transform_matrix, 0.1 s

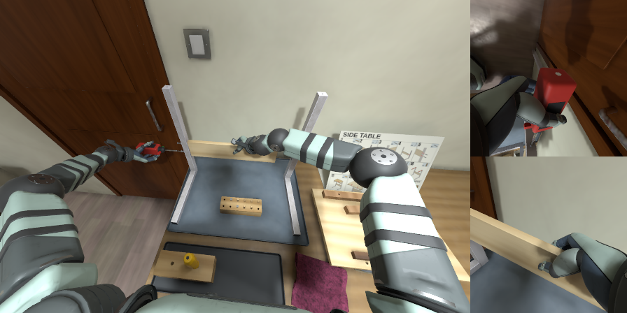R 619 59 198, 2 55 -83, 100 -3 0, 9, tips 10 30 104, 20 51 107, 2 52 108, -10 52 103. L 645 464 150, 88 -48 -3, 8 7 99, 35, tips 12 -10 106, 22 -55 107, 3 -60 104, -11 -60 102. Base. Head 6 48. Camera 136 11 700, 66 6 -74, 10 -100 0
right matrix: 0.025 1.000 0.018 0.619 0.831 -0.031 0.555 0.059 0.555 0.001 -0.832 0.198; gripper: 0.009; thumb: 0.010 0.030 0.104; index: 0.020 0.051 0.107; middle: 0.002 0.052 0.108; ring: -0.010 0.052 0.103
left matrix: 0.474 0.077 0.877 0.645 0.875 0.075 -0.479 0.464 -0.102 0.994 -0.032 0.150; gripper: 0.035; thumb: 0.012 -0.010 0.106; index: 0.022 -0.055 0.107; middle: 0.003 -0.060 0.104; ring: -0.011 -0.060 0.102
base: 0.000 0.000 0.000
head: 0.097 0.835

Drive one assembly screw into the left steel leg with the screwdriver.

right matrix: 0.017 1.000 0.014 0.617 0.826 -0.022 0.563 0.065 0.563 0.002 -0.826 0.199; gripper: 0.000; thumb: 0.020 0.077 0.065; index: 0.014 0.019 0.088; middle: 0.004 0.036 0.101; ring: -0.009 0.045 0.101
left matrix: 0.480 0.078 0.874 0.647 0.871 0.078 -0.485 0.456 -0.106 0.994 -0.031 0.151; gripper: 0.020; thumb: 0.011 -0.029 0.104; index: 0.019 -0.041 0.104; middle: 0.003 -0.056 0.103; ring: -0.011 -0.054 0.100
